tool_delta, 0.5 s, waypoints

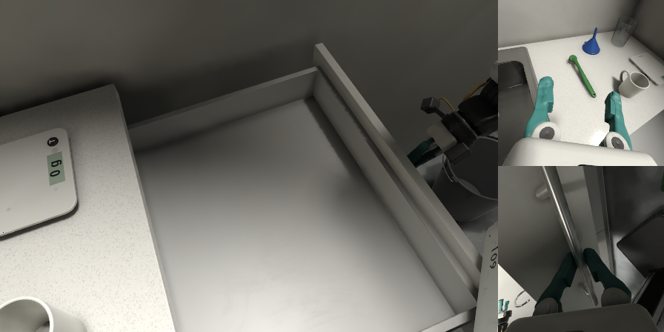R 273 604 371, -72 64 -28, 60 77 23, 7. L -139 259 -211, -90 41 16, 22 11 97, 72. Camera 1408, -4 85 53, 100 5 0

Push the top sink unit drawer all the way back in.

R500455555499501500493 L500502496500500500500
